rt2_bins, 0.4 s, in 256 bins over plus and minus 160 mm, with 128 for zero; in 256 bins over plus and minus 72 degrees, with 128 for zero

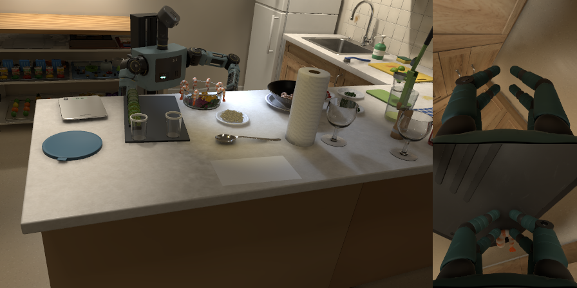R 167 -97 264, 0 0 -100, 77 63 0, 14, tips 18 -15 132, 19 15 131, -19 15 131, -19 -15 131. L 510 308 583, 57 12 -81, -80 -13 -58, 15, tips 19 16 131, 19 -15 131, -19 -16 131, -19 15 131. Base. Camera 1813 -1387 1570, -59 65 -47, 70 70 9

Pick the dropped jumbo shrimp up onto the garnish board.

0 130 123 128 128 128 132 222 128 128 128 128 128 128 128 128 128 128 128 128 128 128 128 128 128 128 222 128 128 128 128 128 128 128 128 128 128 128 128 128 128 128
